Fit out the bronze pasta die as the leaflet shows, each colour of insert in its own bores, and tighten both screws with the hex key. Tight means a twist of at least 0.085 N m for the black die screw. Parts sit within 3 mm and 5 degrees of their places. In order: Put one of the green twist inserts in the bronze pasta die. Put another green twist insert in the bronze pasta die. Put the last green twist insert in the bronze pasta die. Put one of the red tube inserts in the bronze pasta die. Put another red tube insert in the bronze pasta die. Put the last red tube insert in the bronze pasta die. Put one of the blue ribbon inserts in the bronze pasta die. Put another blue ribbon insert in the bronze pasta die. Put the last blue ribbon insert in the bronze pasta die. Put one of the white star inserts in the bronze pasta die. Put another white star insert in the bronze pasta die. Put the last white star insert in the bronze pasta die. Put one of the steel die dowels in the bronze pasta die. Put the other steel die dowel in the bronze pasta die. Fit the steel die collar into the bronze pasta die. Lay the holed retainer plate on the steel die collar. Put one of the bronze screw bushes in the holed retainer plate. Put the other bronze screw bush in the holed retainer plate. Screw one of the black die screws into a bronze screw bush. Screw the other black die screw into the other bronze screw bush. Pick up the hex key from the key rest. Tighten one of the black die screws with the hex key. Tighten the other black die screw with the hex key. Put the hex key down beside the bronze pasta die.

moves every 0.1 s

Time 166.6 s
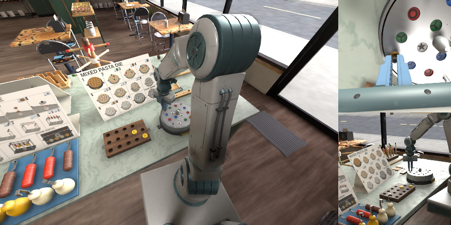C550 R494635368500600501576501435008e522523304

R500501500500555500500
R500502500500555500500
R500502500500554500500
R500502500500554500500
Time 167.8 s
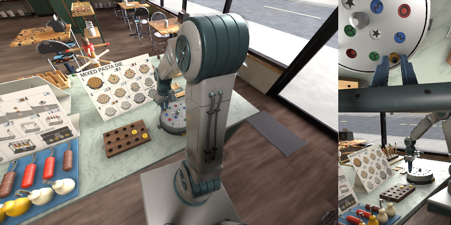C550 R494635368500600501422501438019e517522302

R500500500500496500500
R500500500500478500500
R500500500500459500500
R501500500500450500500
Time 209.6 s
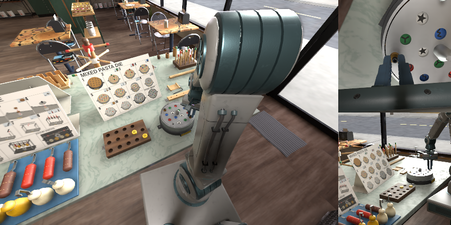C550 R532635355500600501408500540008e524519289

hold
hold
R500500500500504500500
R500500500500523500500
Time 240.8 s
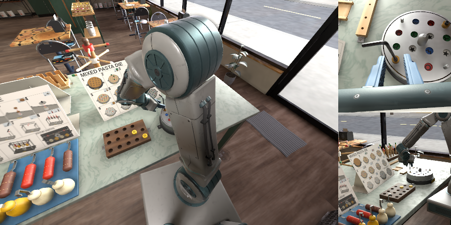C550 R490621365555571544562500422030e506522294

R496472497499498501500
R498479499498495502500
R498487500496490503500
R497491501492483505500
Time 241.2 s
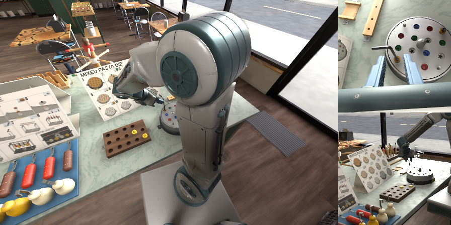C550 R489612364549574546568500427030e512519287

R497492501489477507500
R496492501488475508500
R496492501488474508500
R497494501487473507500
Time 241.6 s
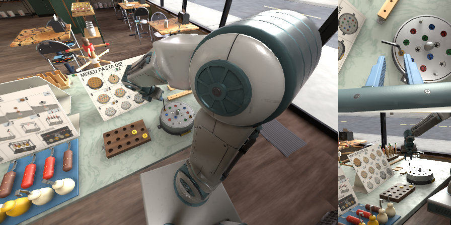C550 R487609365523586546590498457030e522518277

R500496502486473505500
R502498503486474503500
R503499504486474502500
R504500504485473501500
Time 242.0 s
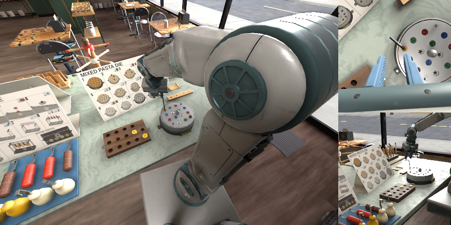C550 R488607366503595532600499495030e525517276

R505501505485473500500
R506501505486473497500
R507501504486473495500
R508501504487473494500
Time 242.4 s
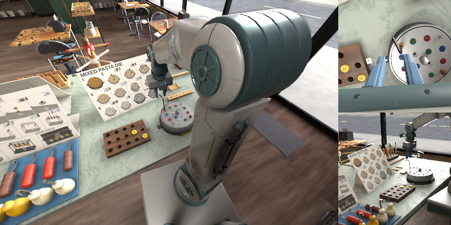C550 R490608368498599510593499536030e521518285

R508502504488476495500
R506502502490481496500
R504506501494487497500
R503514501498494498500
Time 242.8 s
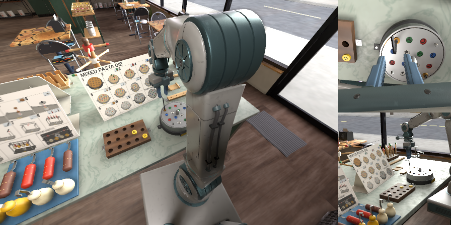C550 R493609369503600496579500561030e516520293

R502518502
R501519501500500500500
R500514500
R500506500500500500500
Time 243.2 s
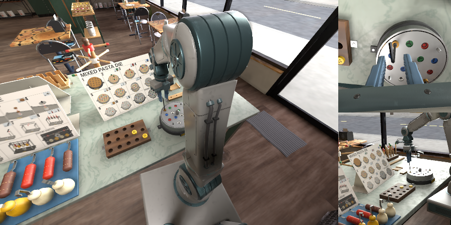C550 R493617369504600495578500562030e515521296

hold
hold
hold
R501499500500500500470
hold
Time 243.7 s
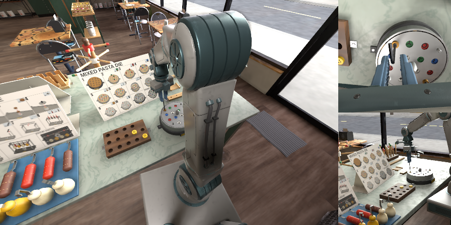C550 R494617369504600495578500562005e515521296

hold
hold
hold
R501500499502500501500
R502500498503500502500
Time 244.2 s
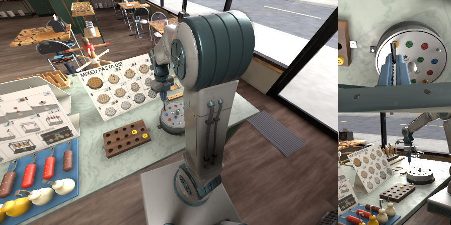C550 R494617369503600497578500562004e515521295

R502500497503500503500
R502500498503504502500
R501500498502522501500
R500500499500541500500
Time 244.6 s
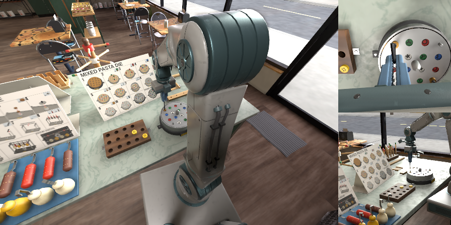C550 R494617368500600501590500543004e517520292

R500500500500550500500
R500500500500552500500
R500500500500552500500
R500500500500551500500
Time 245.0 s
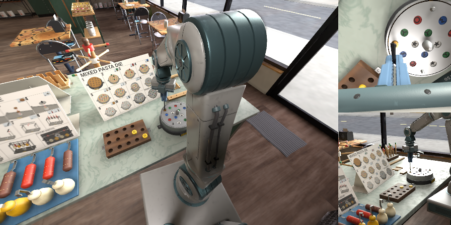C550 R494617368500600501594500467004e516520292

R500500500500543500500
R500500500500534501500
R500500500500531501500
R500500500500528500500
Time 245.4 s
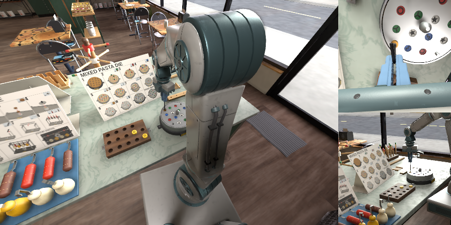C550 R494617368500600501565500424004e516520292

R500500500500518500500
hold
hold
hold
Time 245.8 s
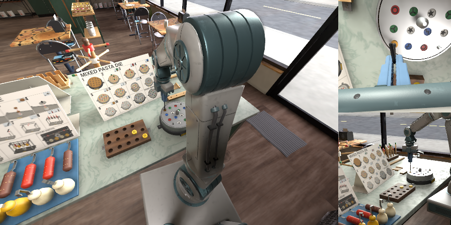C550 R494617368500600500557500418004e516520292

R500500501500497501500
R500500501500493501500
R500500500500491500500
R500500500501492500500
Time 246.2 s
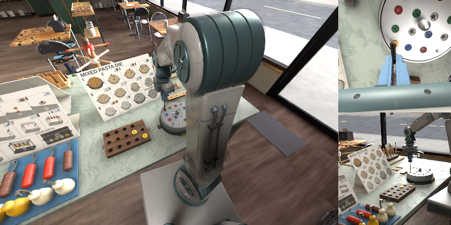C550 R494617368500600500565500424004e516520292

R500500500501495500500
R500499500500498500500
R500495500500498500500
R501489500500497500500
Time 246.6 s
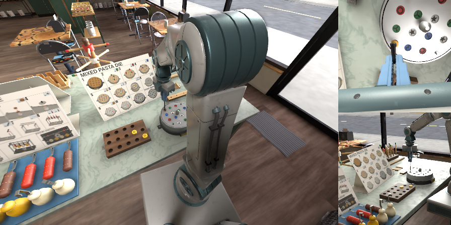C550 R494615368500600501569501428004e517520291

R502484500500493500500
R505482499500488500500
R511487496500482500500
R518494493500478500500
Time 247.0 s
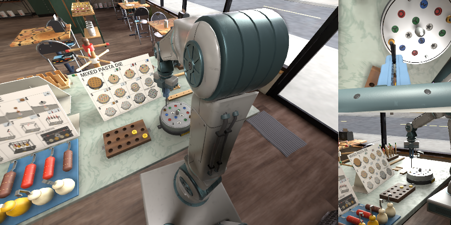C550 R498609367500600501583501444004e519519288

R524498492500474500500
R528498491500471500500
R529499490499470499500
R529499490500470499500
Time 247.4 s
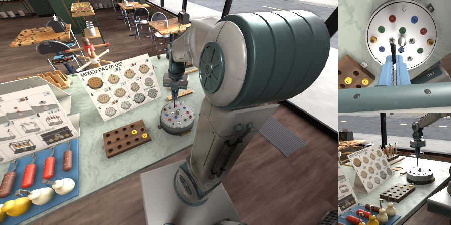C550 R510609363500600501599500484004e524518283

R529499490500470500500
R530499489500470500500
R529499490500469499500
R528499490500470499500
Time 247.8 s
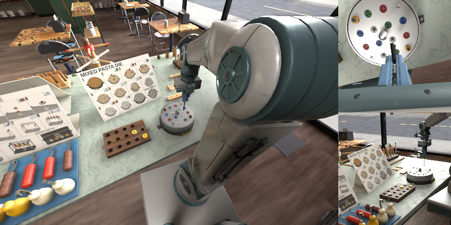C550 R523608358500600501595500530004e528517277

R526499491499472500500
R523499492499476500500
R516501495500484500500
R508502497500491500500
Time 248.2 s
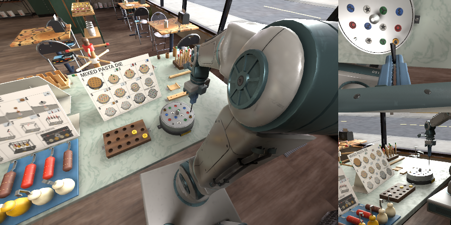C550 R531608355500600501582500557004e531518273

R503502499
R501501500500499499500
hold
hold
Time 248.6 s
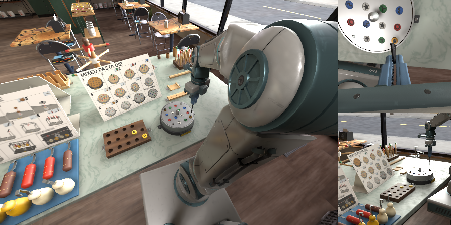C550 R532609355501600500581499559004e531518273

R500504500
R500509500
R500513500
R500513500
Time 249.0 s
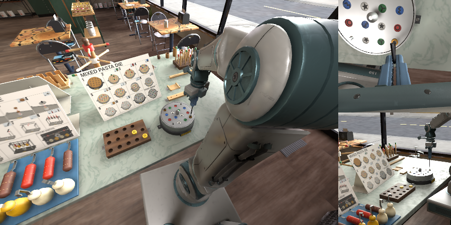C550 R532613355500600500581499559004e530517275

R501511500
R501508500
R500506500
R500505500
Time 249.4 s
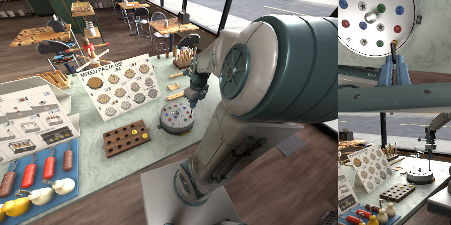C550 R532616355500600500581500559004e529518277

R500503500
hold
hold
R500501500500522500500
R500501500500544500500
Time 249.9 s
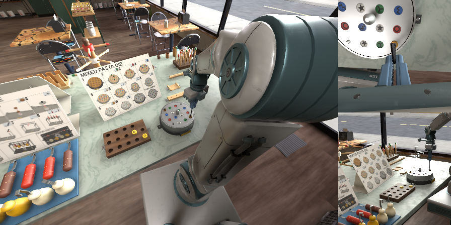C550 R532617355500600501588499548004e529518277

R500501500500552500500
R500501500500552500500
R500501500500552500500
R500501500500551500500
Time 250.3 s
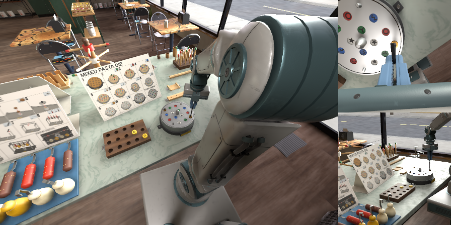C550 R532617355500600500596500472004e529518277

R500501500500543500500
R500501500500535500500
R500501500500532500500
R500501501500529500500
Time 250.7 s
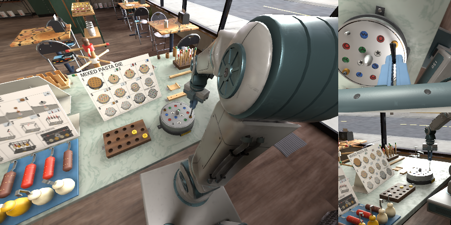C550 R532617355501600500566500425004e529517277

R500501501500518501500
R501501501501507501500
hold
hold
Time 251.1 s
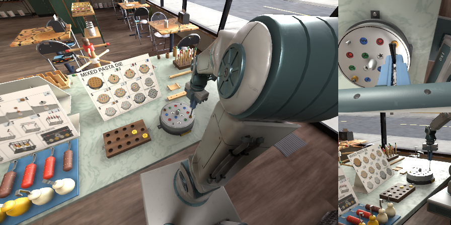C550 R532617355500600501554500416004e529517277

R500501501500497500500
R500501501500493500500
R500501501500491500500
R500501500500492500526
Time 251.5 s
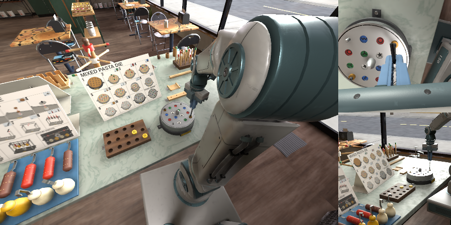C550 R532617355500600500561500421004e528518277

R500501500500495500500
hold
hold
R500498500501500500500
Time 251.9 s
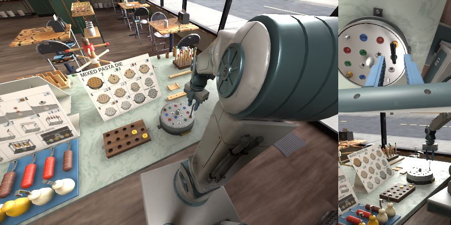C550 R532617355500600500564500423030e528518277

R501489500502503499500
R501481501502507497500
R500479502502509496500
R499482503502511495500
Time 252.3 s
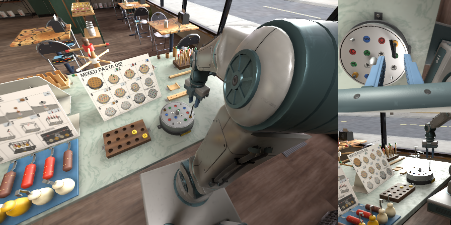C550 R532610355504600503557500418030e530517273

R500488504503516492500
R500494504503520490500
R500498504502524488500
R500499505502526487500
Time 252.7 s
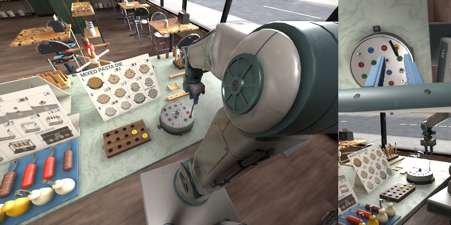C550 R532607357519598503531497405030e528517274

R499499506503527486500
R498499505503527486500
R498499504502527486500
R498499503499527487500
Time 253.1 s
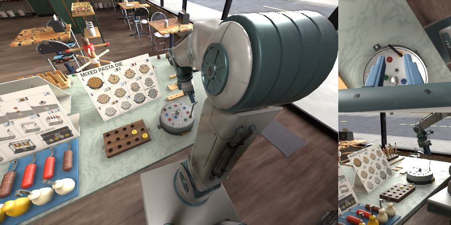C550 R531606359539592495489499401030e524518283

R497498503496527487500
R497498502494527487500
R497499501494527488500
R496499501494527488500
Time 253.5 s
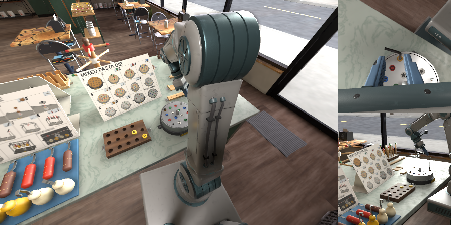C550 R530606360548582470450497414030e517521299

R496500500493525489500
R496501500494522490500e484513529
R498505501496514493500
R498510501498507496500
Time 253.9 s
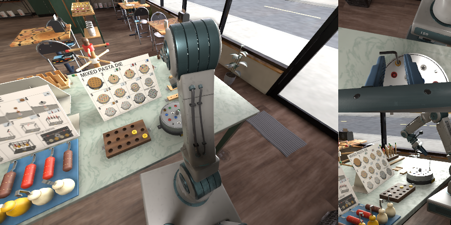C550 R528606360546572448425500434030e511527312

R499519501
R500525500
R500528500
R500528499
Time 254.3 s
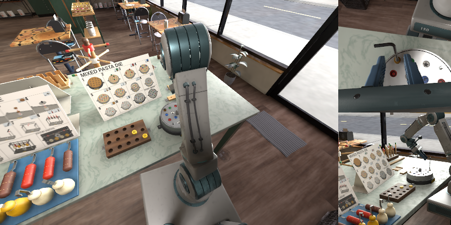C550 R528616360546571446424501435030e509530317

R503523496
R506516493
R509507490
R509502489
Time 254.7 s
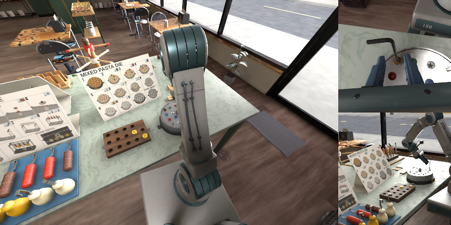C550 R530624358546571447424501435030e508531318

R506500493
hold
hold
hold
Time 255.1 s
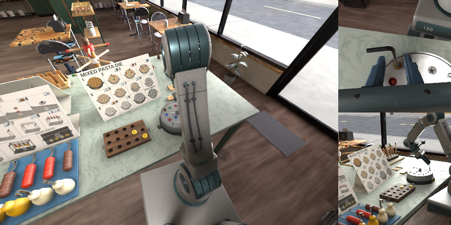C550 R532624356546571447424501435030e509530317

hold
R499500501500500500470
hold
hold
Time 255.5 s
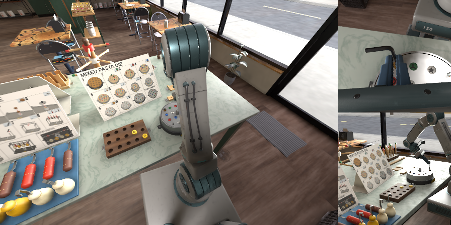C550 R532624356546571447424501435005e509530317

hold
R501499500
R501493500
R501488500
R502489503501497502500
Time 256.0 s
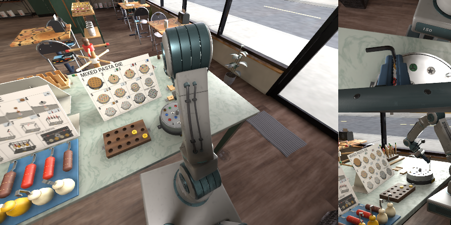C550 R532621356546571447424501435005e510529316

R503493506503492506500
R506499511505486510500
R509503514507482513500
R509505516508480514500
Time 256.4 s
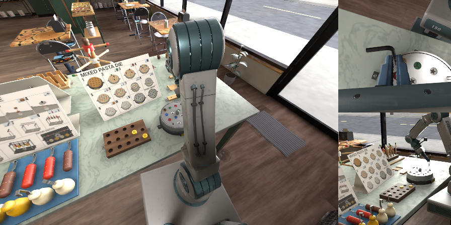C550 R534620360544581461438496422005e514526310

R509505517509478515500
R509505517509478515500
R508504517509479515500
R507504517508479515500
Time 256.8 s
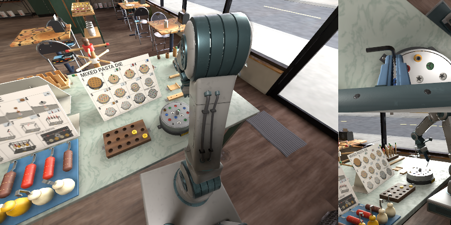C550 R538622368534593485467497405005e520522302

R507504516506479515500
R507504515503479516500
R506503513499478517500
R506503513497478517500
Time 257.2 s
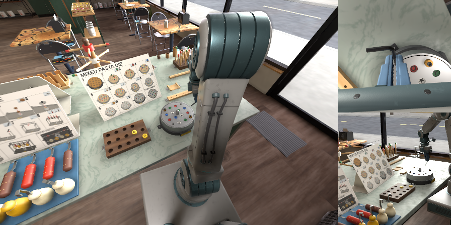C550 R541624374513599497500497400005e524522301

R506503513497478517500
R506503512497478517500
R507502511497478517500
R507502511497478517500
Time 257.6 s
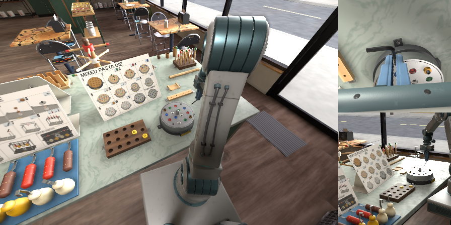C550 R544625380489599493534497406005e530525310

R507502511496479516500
R507502510492479514500
R508502509488478512500
R509502508487478511500
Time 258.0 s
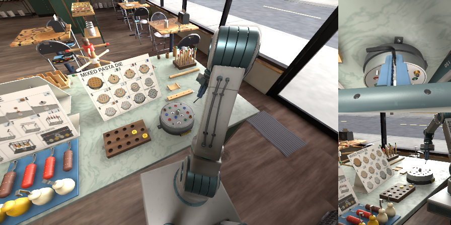C550 R547626384473593475563497422005e538533324

R510501507487479511500
R510501507487479511500
R509503507487478510500
R508504506487479510500
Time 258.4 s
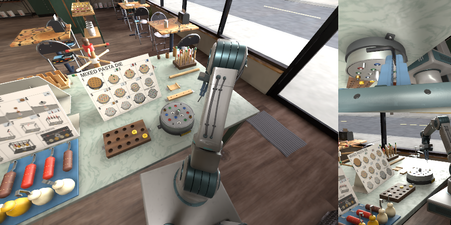C550 R552627387472581448585497448005e544547340

R507505504489481509500
R506508504492487506500
R505511504496493503500
R503518503
